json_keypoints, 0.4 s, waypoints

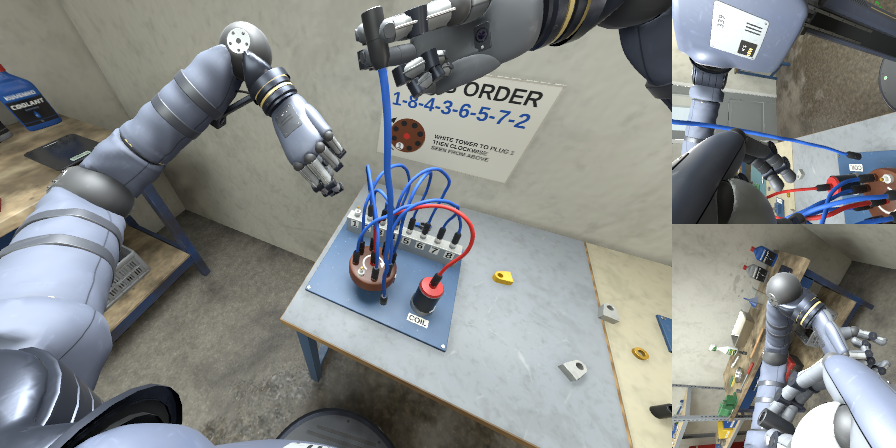R 381 44 585, -78 62 1, 54 68 -49, 11, tips 16 33 124, 24 58 125, 7 59 125, -10 43 56, -22 42 51. L 470 115 361, 27 -51 -82, 89 46 0, 29, tips 15 -25 125, 24 -69 125, 6 -69 125, -10 -40 66, -22 -39 60. Base. Camera 126 19 638, 65 16 -74, 24 -97 0
{"right": {"points": [475.3, -30.5, 583.3, 373.1, 33.5, 592.5, 389.7, 54.7, 577.1], "thumb": [15.7, 32.8, 124.0], "index": [23.7, 58.4, 125.4], "middle": [7.0, 59.1, 124.7], "ring": [-10.3, 43.0, 55.6], "little": [-21.8, 41.6, 50.6]}, "left": {"points": [438.6, 176.6, 459.0, 492.0, 126.0, 361.1, 448.8, 103.9, 361.0], "thumb": [15.3, -25.1, 124.6], "index": [23.7, -68.6, 125.2], "middle": [6.3, -68.7, 125.3], "ring": [-9.7, -40.0, 66.0], "little": [-21.5, -38.8, 60.0]}, "base": [0.0, 0.0, 0.000]}

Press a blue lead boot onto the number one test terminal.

{"right": {"points": [476.4, -27.8, 582.7, 376.5, 39.1, 589.2, 387.1, 52.9, 579.3], "thumb": [18.0, 53.8, 116.0], "index": [22.0, 49.0, 122.1], "middle": [5.2, 48.8, 119.9], "ring": [-10.6, 42.5, 56.0], "little": [-21.4, 41.5, 50.7]}, "left": {"points": [439.1, 177.6, 458.5, 492.7, 127.1, 360.7, 449.2, 104.7, 360.6], "thumb": [15.4, -25.1, 124.5], "index": [23.7, -69.3, 125.2], "middle": [6.6, -68.3, 125.4], "ring": [-9.7, -40.0, 65.7], "little": [-20.9, -39.1, 60.5]}, "base": [-7.8, 0.5, -0.134]}
